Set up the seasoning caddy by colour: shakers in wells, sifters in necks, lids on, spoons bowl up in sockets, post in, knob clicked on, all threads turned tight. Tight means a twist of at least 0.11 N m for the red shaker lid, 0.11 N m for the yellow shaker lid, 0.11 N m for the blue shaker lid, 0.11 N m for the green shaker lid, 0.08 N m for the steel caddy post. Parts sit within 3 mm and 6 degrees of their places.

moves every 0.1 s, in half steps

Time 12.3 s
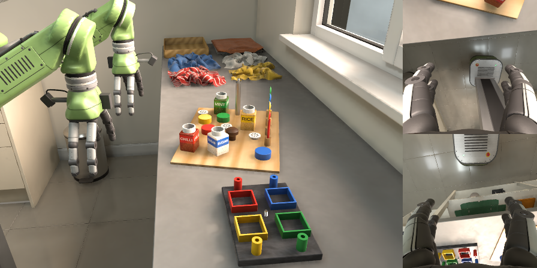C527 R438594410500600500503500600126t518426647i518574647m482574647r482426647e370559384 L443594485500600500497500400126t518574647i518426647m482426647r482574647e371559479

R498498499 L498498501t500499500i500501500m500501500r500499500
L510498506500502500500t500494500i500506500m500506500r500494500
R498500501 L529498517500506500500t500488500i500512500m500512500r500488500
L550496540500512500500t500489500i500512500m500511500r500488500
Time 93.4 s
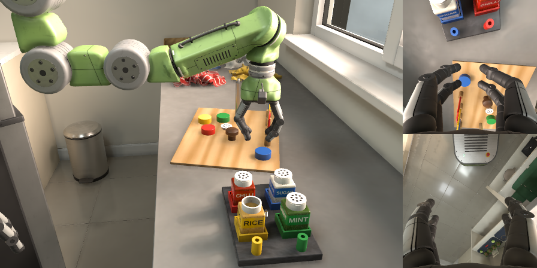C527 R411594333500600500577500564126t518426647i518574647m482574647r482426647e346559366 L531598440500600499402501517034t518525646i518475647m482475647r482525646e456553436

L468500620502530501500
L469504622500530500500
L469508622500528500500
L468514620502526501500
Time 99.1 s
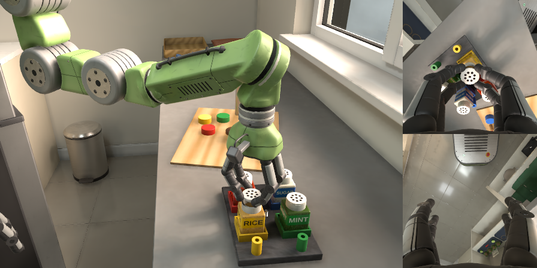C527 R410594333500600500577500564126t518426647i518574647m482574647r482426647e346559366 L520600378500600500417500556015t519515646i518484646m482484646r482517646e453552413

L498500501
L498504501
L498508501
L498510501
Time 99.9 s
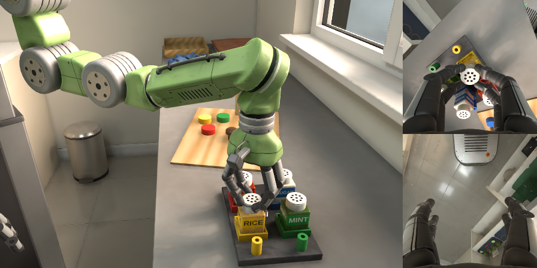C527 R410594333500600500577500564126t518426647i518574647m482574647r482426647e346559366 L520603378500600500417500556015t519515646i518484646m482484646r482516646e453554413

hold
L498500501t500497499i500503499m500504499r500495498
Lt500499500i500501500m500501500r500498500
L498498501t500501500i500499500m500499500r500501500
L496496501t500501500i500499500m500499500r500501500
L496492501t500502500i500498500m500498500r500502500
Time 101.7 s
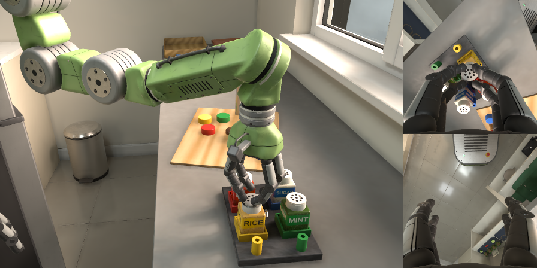C527 R410594333500600500577500564126t518426647i518574647m482574647r482426647e346559366 L520599378500600500417500556007t519510647i518487646m482487646r482512647e453552413

Lt500494500i500504500m500504500r500495500
Li500504500m500504500r500495500
Li500504500m500504500r500495500
Li500505500m500505500r500495500
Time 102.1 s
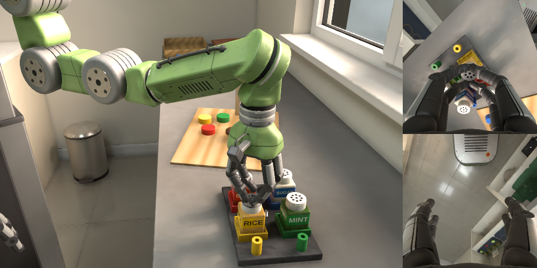C527 R410594333500600500577500564126t518426647i518574647m482574647r482426647e346559366 L520599378500600500417500556000t519505647i518491647m482491646r482506647e453552413

L498502501i500505500m500505500r500497500
L498508501t500498499i500502499m500501499r500497499
L496512501t500495498i500505498m500505498r500493497
L496520501t500493497i500508497m500508497r500490496
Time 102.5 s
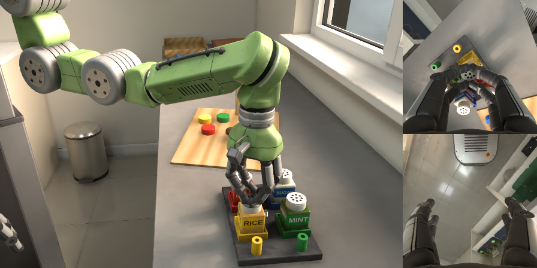C527 R410594333500600500577500564126t518426647i518574647m482574647r482426647e346559366 L520600378500600500417501555000t519505647i518492647m482492647r482505647e453552413

L498524501t500489495i500514494m500514494r500485493
L498526501t500488494i500517492m500517492r500483491
L498530501
hold
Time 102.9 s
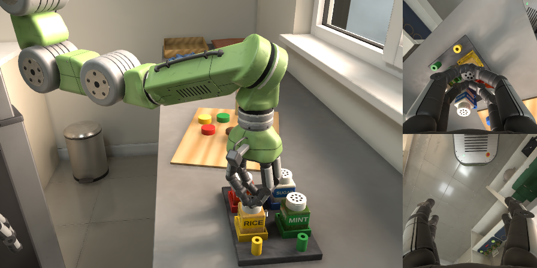C527 R410594333500600500577500564126t518426647i518574647m482574647r482426647e346559366 L520601378501600499417502556000t519503646i518493646m482493646r482504646e453553413

hold
hold
L496514501
L497498505
L502486516
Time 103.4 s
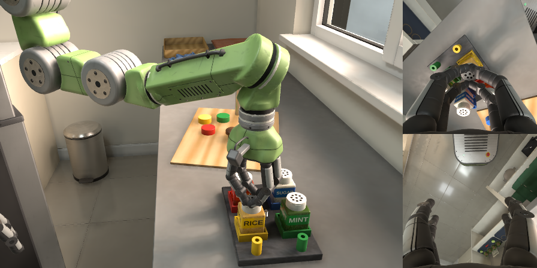C527 R411594332500600500577500564126t518426647i518574647m482574647r482426647e346559366 L521601378500600500417500555000t519504646i518493646m482493646r482504646e453553413

L506476536t500489495i500516492m500516492r500484492
L511472570t500498498i500507496m500507496r500494496
L519474601t500515500i500490500m500489500r500513500
L526480617t500525500i500478500m500477500r500525500e511502541
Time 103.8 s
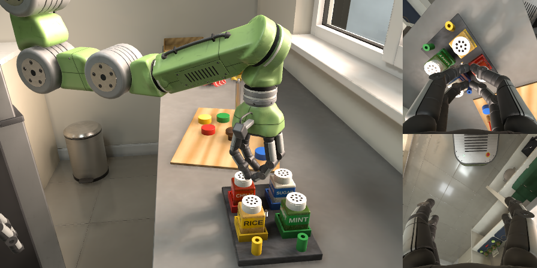C527 R410594333500600500577500564126t518426647i518574647m482574647r482426647e346559366 L524596395500600499417500556005t519511646i518490646m482489646r482509646e453551419

L530486625t500524501i500477501m500477501r500525501e515506541
L533492628
L531498628
L528510627i500497500
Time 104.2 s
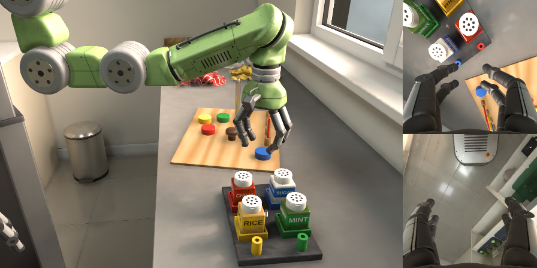C527 R411594333500600500577500564126t518426647i518574647m482574647r482426647e346559366 L531595422500600499417500556045t519531647i518470647m482470647r482530647e456552428

L527520623
L527528621
L525534614
L521540592
